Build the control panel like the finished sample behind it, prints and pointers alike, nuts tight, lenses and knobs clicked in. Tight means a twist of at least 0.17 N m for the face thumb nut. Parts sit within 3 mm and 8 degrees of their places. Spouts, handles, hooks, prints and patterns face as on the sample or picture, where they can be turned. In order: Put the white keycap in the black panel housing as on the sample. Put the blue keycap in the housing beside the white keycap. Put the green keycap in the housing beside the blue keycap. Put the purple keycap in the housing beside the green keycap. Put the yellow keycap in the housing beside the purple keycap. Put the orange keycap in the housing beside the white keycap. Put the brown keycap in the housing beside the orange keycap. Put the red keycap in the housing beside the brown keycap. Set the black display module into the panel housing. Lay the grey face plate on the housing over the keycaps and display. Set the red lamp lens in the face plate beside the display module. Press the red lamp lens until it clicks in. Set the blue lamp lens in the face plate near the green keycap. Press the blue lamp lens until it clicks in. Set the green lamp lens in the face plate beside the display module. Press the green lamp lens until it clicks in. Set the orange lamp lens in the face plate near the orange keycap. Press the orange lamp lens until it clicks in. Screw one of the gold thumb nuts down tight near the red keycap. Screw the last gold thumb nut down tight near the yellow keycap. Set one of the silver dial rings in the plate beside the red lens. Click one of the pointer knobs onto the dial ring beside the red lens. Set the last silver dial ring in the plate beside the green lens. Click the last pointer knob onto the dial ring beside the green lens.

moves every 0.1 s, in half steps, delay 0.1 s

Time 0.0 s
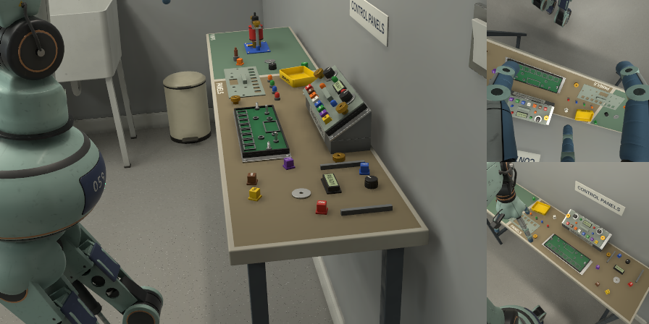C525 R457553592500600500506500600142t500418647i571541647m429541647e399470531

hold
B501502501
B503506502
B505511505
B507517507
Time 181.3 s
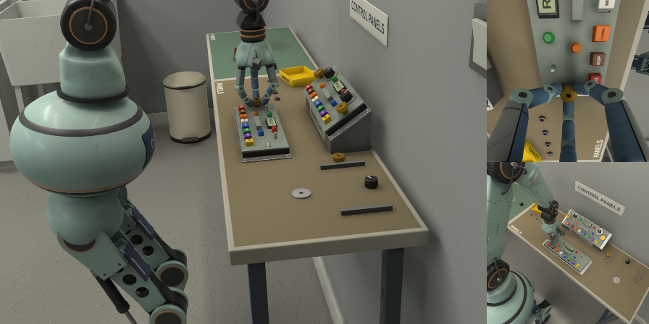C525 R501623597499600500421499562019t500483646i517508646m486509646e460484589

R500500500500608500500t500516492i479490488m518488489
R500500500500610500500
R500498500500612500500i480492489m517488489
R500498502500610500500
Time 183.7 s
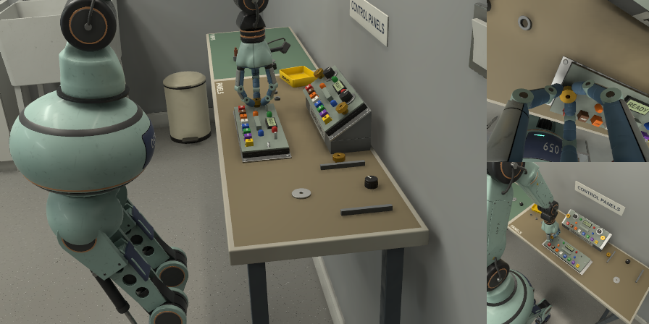C525 R500623597499600500493500400018t500484646i516506646m488512646e460484589

R502498500500520500500
R502498500500522500500m513479488
R500500500500498500500
hold
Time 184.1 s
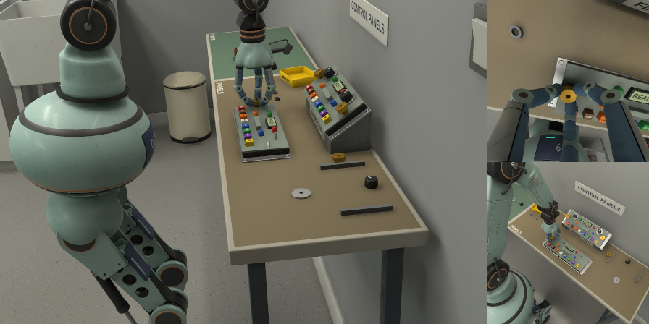C525 R500623597499600500485500401018t500484646i514509646m487512646e460484589

Ri480494489m513478488
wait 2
Rt500513494i484494492m512481490
Rt500505498i493498497m505493497
Rt500499500i501500500m499500500
R500498500t500497500i502502500m498501500
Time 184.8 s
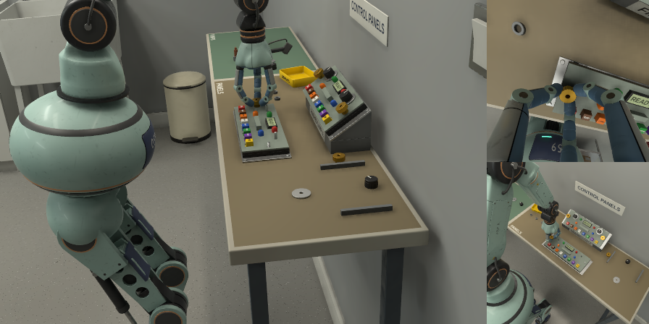C525 R500623597499600500487500401019t500482646i515509646m487512646e460484589

R500488500t500496500i503503500m496502500
R500478500t500494500i505503500m494501500
R500472502m493500500
R500472500m495499500
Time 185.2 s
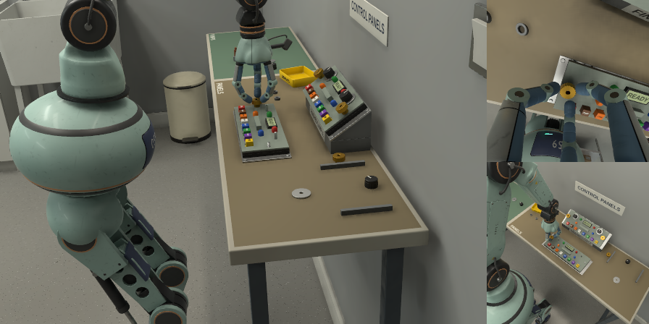C525 R500619598499600500487500401030t500476646i520512646m481513646e457482588

R500484500
hold
R500500500
hold
R500498498t500506500i496497500m504498500
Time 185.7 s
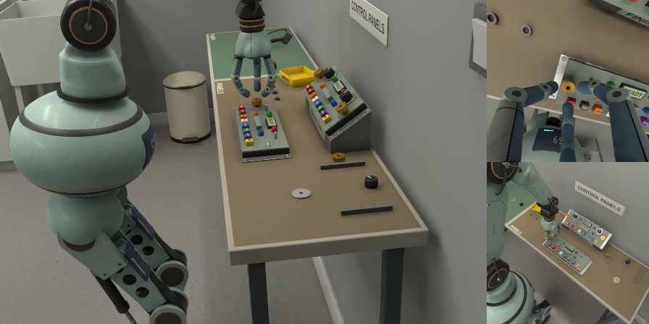C525 R500617597499600500487500401033t500475646i521513646m478512646e455481588

R503492494498500500500t500512500i491494500m510494500
R507480485t500512500i491494500
R520466463500496500500t500502500i496497500m505497500
R532458439500494500500t500504499i495497498m505497498
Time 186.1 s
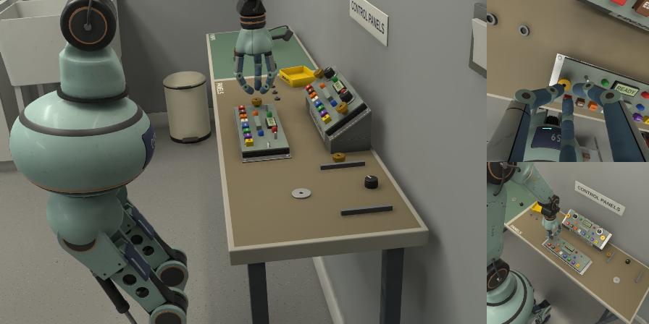C525 R503613593499600500488500401013t500486647i513507646m487507646e453480586

R543468415500492500500t500503500i497498500m503498500
R551484398500492500500t500504498i496498498m504498498
R554496392498492500500t500507497i492496496m508496496
R556500391498490500500t500501500i499500500m501500500
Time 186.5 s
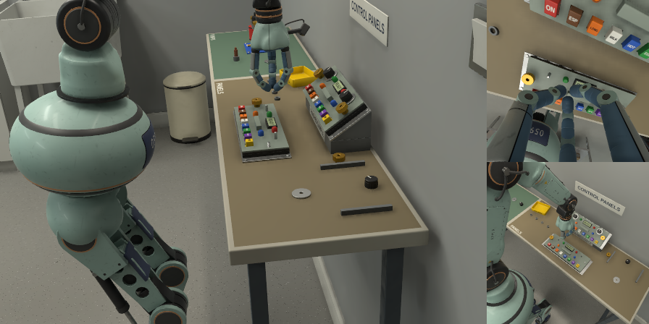C525 R513608573500600500494500400003t500490645i508505644m492505644e455481579

R556500391498490500500t500503499i496498498m504498498
R557500387498490500500i498498499
R554500390498490500500t500499501i501501501m499500501
R557504389498490500500t500500501i500500501m500500501
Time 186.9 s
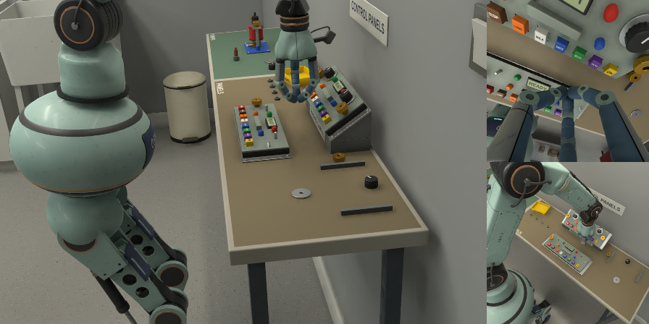C525 R525608549499600500502500400001t500491645i507504644m493504644e464487569

R556516393498492500500
R553530394498492498500t500498501i503501502m498501502
R547542407498492498500i502501502
R537546428498494500500
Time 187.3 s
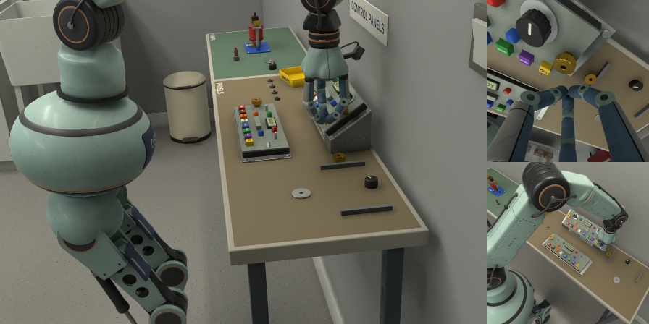C525 R537614527499600500508500400005t500490646i509505646m491505646e475499557

R523536454498496500500
R512520478
R504508493
hold
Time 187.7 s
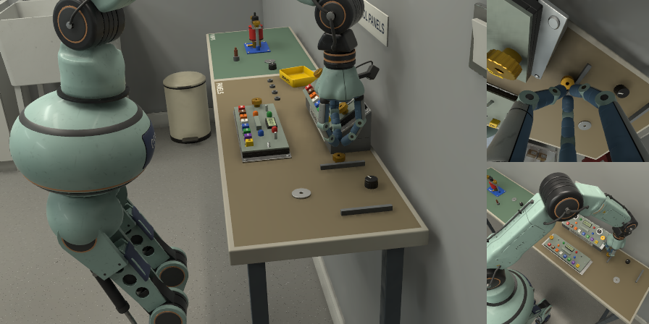C525 R540619520499600500510500400006t500489646i510506647m490506647e479505552

hold
hold
R504510501t500505500i495497500m505497500
R506522501500498500500
R506526501t500505500i494497499
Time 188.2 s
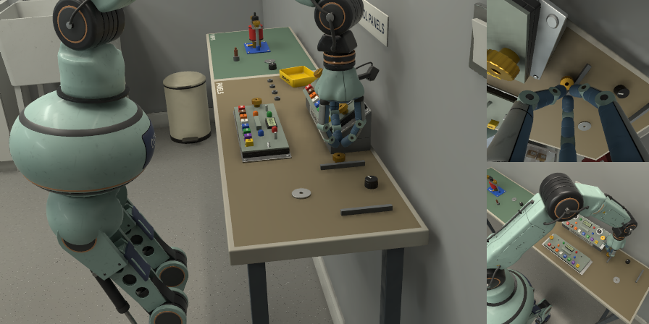C525 R541620520500600500510500400002t500491647i508505647m492505647e480506552

R502522502t500502499i496498498m504498498
R500518502t500505497i493496496m507496496
R500512500
Rt500505498
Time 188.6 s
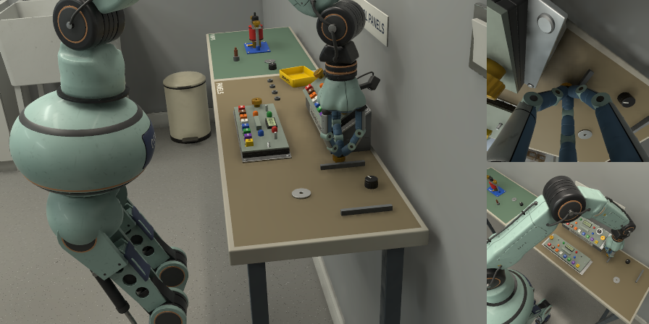C525 R541624520500600500511500401000t500493647i506504647m494504647e481508552

R498508502
R496506501
R491506502t500506497i492496496m508496496
R477508504t500510495i486492492m513493492
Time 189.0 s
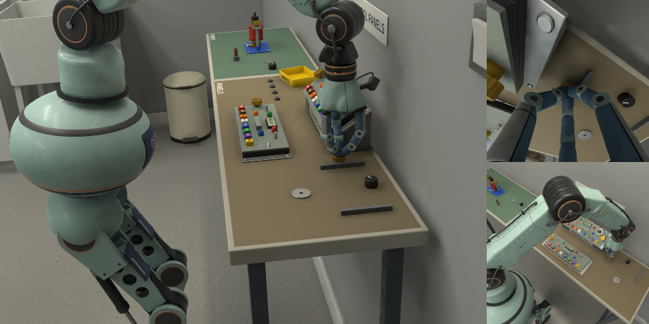C525 R541624520500600499511499401000t500493647i506503647m494504647e481507552

R464506507t500512494i484491490m515491490
R456506508
R453506509
R455506510
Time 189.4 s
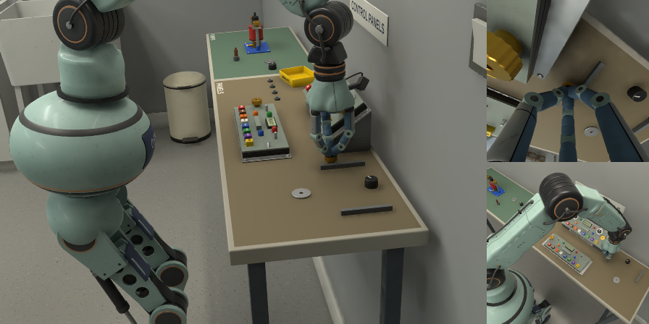C525 R534625522500600499511499401000t500494647i506503647m495504647e477503553

R460506508
R470506506
R483506503
R491500502
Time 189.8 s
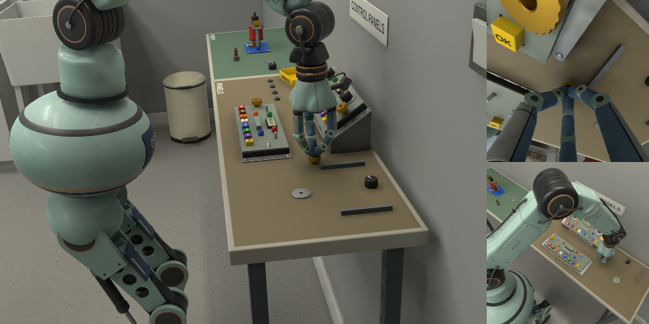C525 R527624523500600499511499401000t500494647i506503647m495504647e474500553

R496494501
R498492500t500511494
R500496500
hold
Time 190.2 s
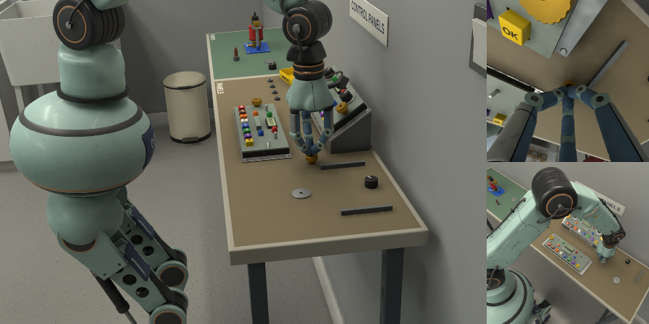C525 R526623523500600500511500401000t500494647i506503647m494504647e473499554

hold
R500490500500496500500
R500480500500488500500t500502497i494496495m506496495
R500476500500470500500t500486500i510506499m490506499
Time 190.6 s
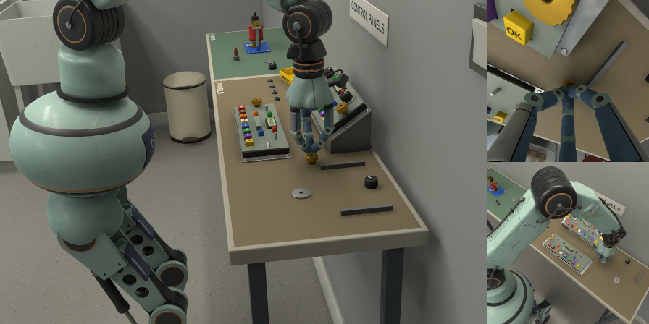C525 R526621523500600500515500401000t500493647i506503647m494503647e473498554

R500478500502450500500t500477500i521512500m479512500
R502486498502432500500t500477501i521513501m478513501
R504494499500420500500t500485500m484509501
R502500500500414500500
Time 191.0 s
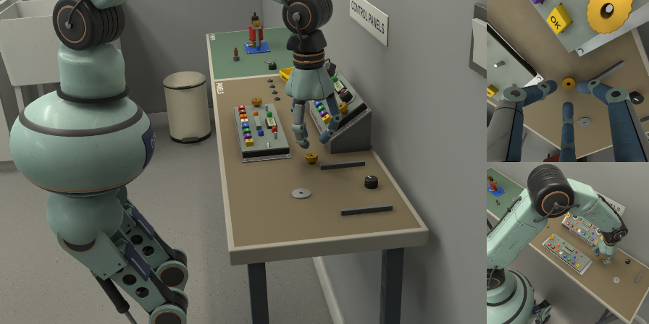C525 R527618523500600500558500419044t500469647i525515647m474515647e471497555

R502500500500412500500
R502500498500412500500
R502500498500412500500
R502500498500410500500
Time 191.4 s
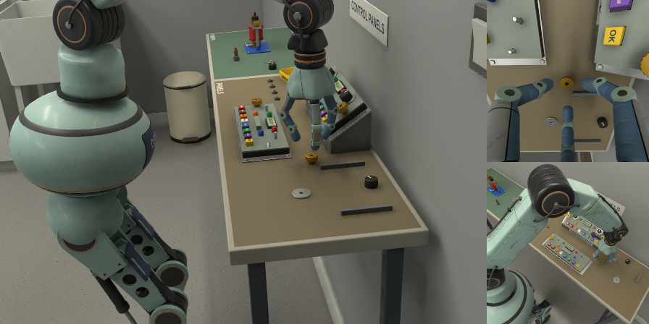C525 R527618523500600500596500472049t500467647i528516647m472516647e472497554

R502500500500410500500
R502500500500410500500
R504500501500412500500
R504502499498412500500
